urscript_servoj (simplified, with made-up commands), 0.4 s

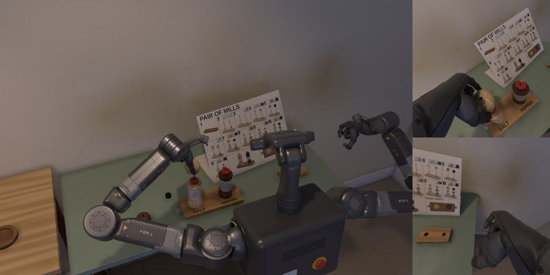R joints 146 110 -105 115 -89 81 -147, 370 -472 175, 12 38 -92, 95 -30 0, 29, tips 16 17 107, 16 77 107, 6 43 74, -10 40 66, -21 40 59. L joints 113 62 -74 125 91 -77 61, 423 159 227, -6 -27 -96, -98 20 0, 34, tips 15 -13 124, 15 -78 125, 6 -45 62, -10 -42 56, -22 -41 51. Torso joints 200. Base. Camera -531 452 1164, 73 -27 -63, -36 -93 -2
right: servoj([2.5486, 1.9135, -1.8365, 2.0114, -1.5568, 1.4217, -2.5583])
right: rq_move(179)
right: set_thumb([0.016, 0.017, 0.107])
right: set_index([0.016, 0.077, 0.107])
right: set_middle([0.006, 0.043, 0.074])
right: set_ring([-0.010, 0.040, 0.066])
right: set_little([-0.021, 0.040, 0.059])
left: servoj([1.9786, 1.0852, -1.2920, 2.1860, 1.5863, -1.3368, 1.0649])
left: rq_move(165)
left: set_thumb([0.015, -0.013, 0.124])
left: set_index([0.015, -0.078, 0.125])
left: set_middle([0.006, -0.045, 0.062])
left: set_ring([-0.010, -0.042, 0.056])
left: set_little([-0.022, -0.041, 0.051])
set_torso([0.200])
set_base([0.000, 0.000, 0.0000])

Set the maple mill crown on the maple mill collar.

right: set_thumb([0.016, 0.016, 0.107])
right: set_middle([0.006, 0.043, 0.073])
left: servoj([1.9581, 1.0901, -1.2993, 2.2072, 1.5666, -1.3179, 1.0797])
left: rq_move(205)
left: set_thumb([0.016, -0.026, 0.123])
left: set_index([0.016, -0.066, 0.124])
left: set_ring([-0.010, -0.043, 0.056])
left: set_little([-0.021, -0.041, 0.051])
